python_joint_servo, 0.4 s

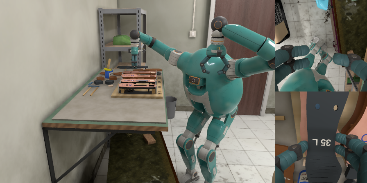R joints 121 125 -71 121 115 -103 -24, 332 -434 116, 2 -1 -100, 62 79 1, 43, tips 0 -30 144, 12 30 146, -12 30 146. L joints 128 92 -55 116 -54 115 16, 367 273 199, 0 0 -100, 65 -76 0, 35, tips 0 27 130, 12 -26 131, -12 -26 131. Torso joints 372. Base. Camera 1284 868 466, -57 -76 -33, -80 60 -1
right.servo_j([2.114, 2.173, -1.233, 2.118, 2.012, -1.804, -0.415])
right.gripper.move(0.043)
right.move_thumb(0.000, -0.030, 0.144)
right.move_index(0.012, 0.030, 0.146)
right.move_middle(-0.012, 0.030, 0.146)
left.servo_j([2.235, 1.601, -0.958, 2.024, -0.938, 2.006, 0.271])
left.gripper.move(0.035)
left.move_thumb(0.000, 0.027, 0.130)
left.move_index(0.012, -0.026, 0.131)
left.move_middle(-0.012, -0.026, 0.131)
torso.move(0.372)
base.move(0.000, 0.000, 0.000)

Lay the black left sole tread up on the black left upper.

right.servo_j([2.100, 1.875, -1.139, 2.149, 2.041, -1.776, -0.096])
right.gripper.move(0.028)
right.move_thumb(0.000, -0.005, 0.136)
right.move_index(0.012, 0.010, 0.140)
right.move_middle(-0.012, 0.010, 0.141)
left.move_thumb(0.000, 0.026, 0.130)
left.move_index(0.012, -0.025, 0.131)
left.move_middle(-0.012, -0.025, 0.131)
